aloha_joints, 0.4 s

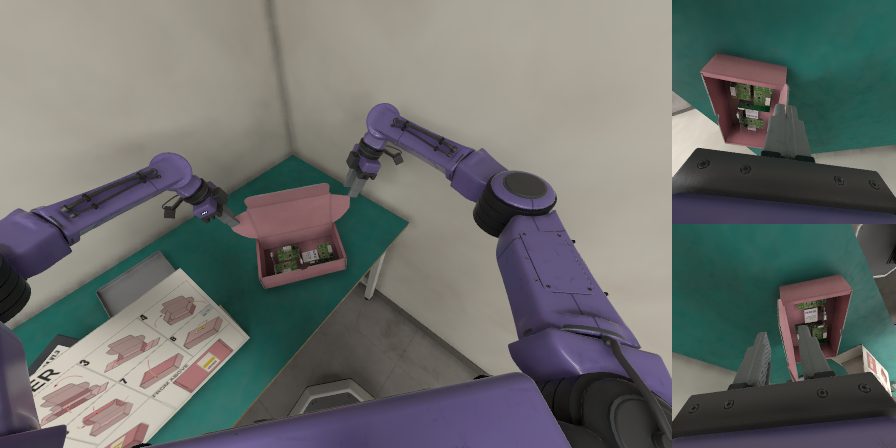R joints 91 24 84 51 -38 -95 -43, 649 -144 1026, -4 34 -94, -99 -11 0, 35. L joints 97 40 67 71 -39 -76 -41, 615 214 981, 3 -34 -94, 99 11 0, 2. Torso joints 826. Base. Head -9 52. Camera 124 -12 1535, 61 -10 -78, -16 -99 0
[1.698, 0.698, 1.166, 1.236, -0.675, -1.324, -0.712, 0.02, 1.583, 0.423, 1.473, 0.889, -0.663, -1.666, -0.751, 0.37, 0.826, 0.000, 0.000, 0.000, -0.160, 0.902]

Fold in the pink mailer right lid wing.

[1.695, 0.693, 1.166, 1.228, -0.669, -1.332, -0.714, 0.00, 1.525, 0.396, 1.466, 0.874, -0.720, -1.583, -0.801, 0.37, 0.825, 0.000, 0.000, 0.000, -0.160, 0.902]
